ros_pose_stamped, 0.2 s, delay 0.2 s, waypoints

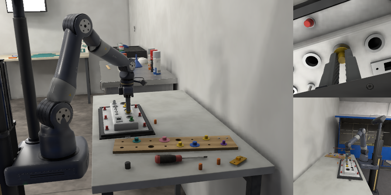R 382 270 79, -1 0 -100, -1 -100 0, 13. Base. Camera 237 -1196 531, 16 95 -26, 99 -17 -3
pose: {position: {x: 0.3820, y: 0.2701, z: 0.0790}, orientation: {x: -1.000, y: 0.007, z: 0.005, w: 0.000}}
gripper: {position: 0.0129}
base: {forward: 0.0000, left: 0.0000, turn_left: 0.000}

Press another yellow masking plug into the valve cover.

pose: {position: {x: 0.3816, y: 0.2698, z: 0.0644}, orientation: {x: -1.000, y: 0.009, z: 0.002, w: 0.001}}
gripper: {position: 0.0010}
base: {forward: 0.0007, left: 0.0007, turn_left: 0.000}
